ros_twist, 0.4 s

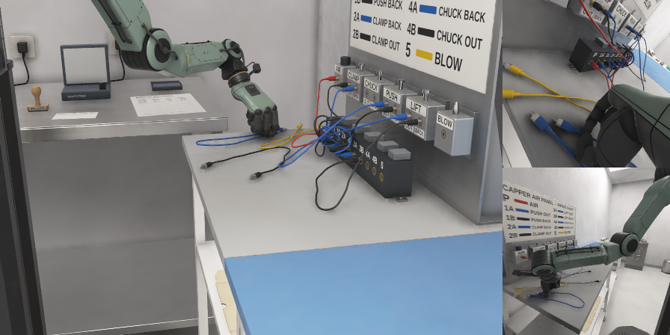R 555 331 1, 8 4 -100, 45 -89 0, 0, tips 22 46 129, 25 63 131, 8 54 76, -13 51 68. Base. Camera 219 -1326 477, 17 93 -32, 98 -18 -1

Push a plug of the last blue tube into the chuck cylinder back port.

twist: {linear: {x: -0.063, y: -0.027, z: -0.003}, angular: {x: 0.00, y: 0.00, z: 0.00}}
gripper: {position: 0.000}
thumb: {thumb_x: 0.000, thumb_y: -0.003, thumb_z: 0.001}
index: {index_x: -0.001, index_y: 0.002, index_z: 0.001}
middle: {middle_x: 0.000, middle_y: -0.001, middle_z: 0.006}
ring: {ring_x: 0.000, ring_y: -0.003, ring_z: 0.006}
cmd_vel: {linear: {x: 0.000, y: 0.000}, angular: {z: 0.000}}
